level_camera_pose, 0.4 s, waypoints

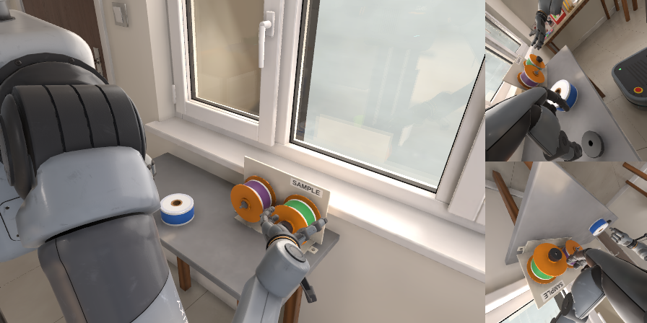R 139 514 628, 64 -1 77, -67 49 56, 96, tips 17 -20 118, 30 112 120, 6 114 120, -19 113 117. L -313 609 919, 2 99 15, -88 -6 48, 42, tips 17 -7 124, 27 -86 125, 6 -44 75, -13 -41 66. Camera 684, 1 49 87, 100 -2 0
R535628407564499577433549556096t500500500i500500500m500500500r500500500 L422652480502599515412494548042t500500500i500500500m500500500r500500500

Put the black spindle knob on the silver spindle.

Rm500501500 L416658482500600501409500542042i500499501m500501500
